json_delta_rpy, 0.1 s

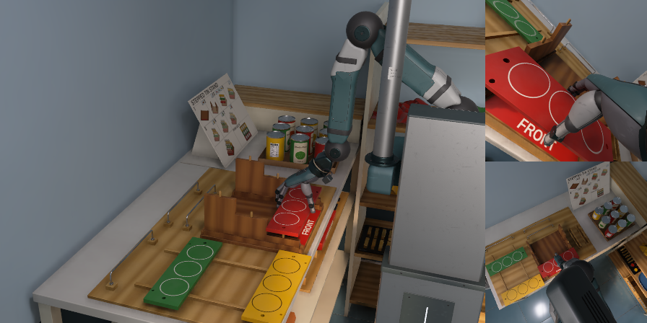R 45 427 89, 0 0 -100, -1 100 0, 93, tips 15 -7 124, 21 101 125, 4 101 125. Base. Camera -1542 51 969, 86 30 -41, 33 -94 1

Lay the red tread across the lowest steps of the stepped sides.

{"arm": {"position": {"x": 0.0, "y": 0.2, "z": -3.5}, "grip": 0.82}}
